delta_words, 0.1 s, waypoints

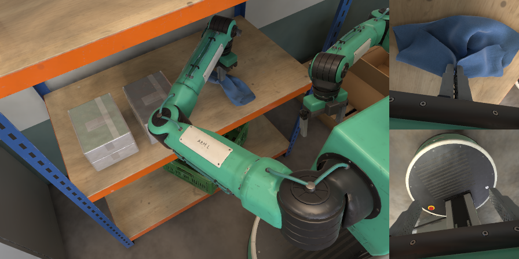R 342 724 512, 14 97 -21, 95 -7 31, 110. L 47 744 774, 0 100 0, 63 0 -78, 3. Camera 1412, -6 81 58, 100 7 0

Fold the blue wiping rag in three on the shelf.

R right 0 L right 10 down 5 away 10 tipaway 0 close 3
